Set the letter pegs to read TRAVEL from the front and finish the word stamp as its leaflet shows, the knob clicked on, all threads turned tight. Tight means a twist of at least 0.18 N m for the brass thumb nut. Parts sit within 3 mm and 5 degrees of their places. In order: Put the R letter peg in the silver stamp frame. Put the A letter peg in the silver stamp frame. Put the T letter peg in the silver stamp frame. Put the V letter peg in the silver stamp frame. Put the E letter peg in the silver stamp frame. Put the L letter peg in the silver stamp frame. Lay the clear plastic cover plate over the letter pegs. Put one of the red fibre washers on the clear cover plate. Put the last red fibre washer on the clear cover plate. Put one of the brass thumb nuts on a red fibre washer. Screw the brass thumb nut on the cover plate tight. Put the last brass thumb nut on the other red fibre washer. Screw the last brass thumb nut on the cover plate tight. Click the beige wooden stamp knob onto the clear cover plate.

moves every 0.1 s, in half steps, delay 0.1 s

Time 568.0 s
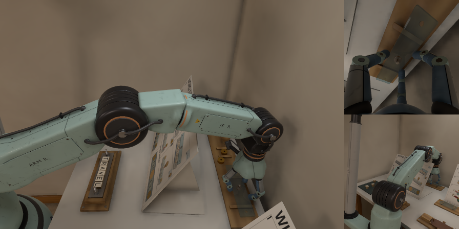C535 R559644358500600500600500502056t500462647i529518646m470518647e475565343

R481414507
R475402509499502503500
R473398510
R473398510499502503500i498495499m502494498
R469396510498502504500
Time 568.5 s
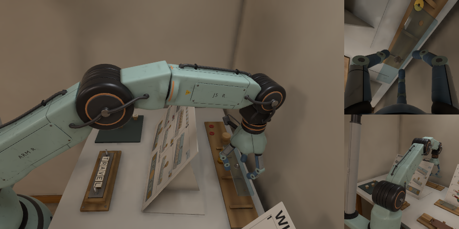C535 R553620361499600500600501501056t500462647i530517646m470518647e469553343

R467398511498502504500
R465400512499502503500
R461402512499502503500
R452406510499502503500
R444410511498502504500
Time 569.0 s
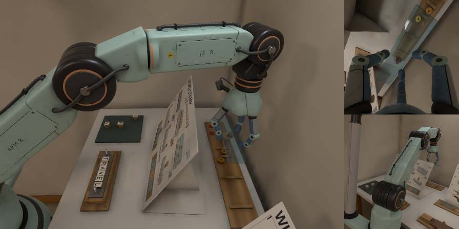C535 R543592364497600499600503499056t500462647i530517646m470517646e462542343

R430422512497500502500
R416440512
R406462511498498501500
R398486509499496498500
R395510508
